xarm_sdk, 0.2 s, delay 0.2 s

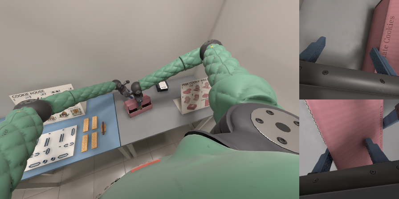R 668 -216 120, 16 0 -99, 99 -1 16, 69. L 827 -207 68, -1 -50 -87, -100 1 0, 98. Base. Head -29 50. Camera 135 -41 827, 55 -31 -77, -49 -87 0
right.set_servo_cartesian([667.6, -216.2, 119.8, 170.5, 0.0, 89.6])
right.set_gripper_position(532)
left.set_servo_cartesian([827.4, -207.1, 67.5, 179.9, -30.1, -90.4])
left.set_gripper_position(760)
base.move(0.0, 0.0, 0.0)
head.move(-29.0, 50.1)

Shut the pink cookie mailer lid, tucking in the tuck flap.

right.set_servo_cartesian([662.2, -217.4, 106.8, 166.5, 0.0, 89.6])
right.set_gripper_position(526)
left.set_servo_cartesian([826.1, -207.8, 67.3, 179.9, -30.0, -90.5])
left.set_gripper_position(764)
base.move(0.1, 0.0, 0.0)
